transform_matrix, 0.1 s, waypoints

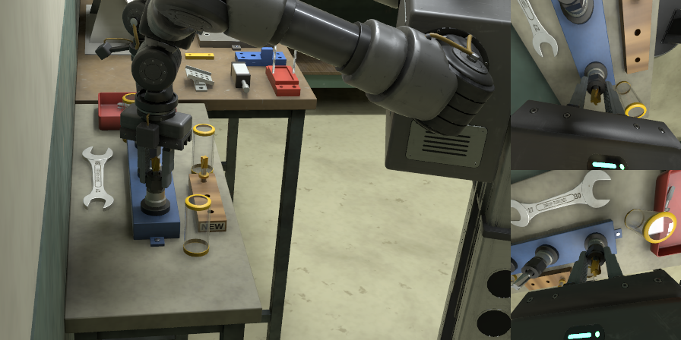R 590 -55 97, 0 0 -100, 31 -95 0, 29. L 513 173 99, 0 0 -100, -99 15 0, 29. Base. Camera 211 1352 786, 10 -87 -48, -99 -15 7
right matrix: 0.950 0.314 0.001 0.590 0.314 -0.950 0.002 -0.055 0.002 -0.001 -1.000 0.097; gripper: 0.029
left matrix: -0.152 -0.988 -0.003 0.513 -0.988 0.152 0.003 0.173 -0.003 0.003 -1.000 0.099; gripper: 0.029
base: 0.000 0.000 0.000

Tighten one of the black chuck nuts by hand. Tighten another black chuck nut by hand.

right matrix: 0.950 0.313 0.001 0.590 0.313 -0.950 0.001 -0.057 0.001 -0.001 -1.000 0.097; gripper: 0.000
left matrix: -0.150 -0.989 -0.003 0.515 -0.989 0.150 0.003 0.172 -0.003 0.003 -1.000 0.099; gripper: 0.000
base: 0.001 0.000 0.000
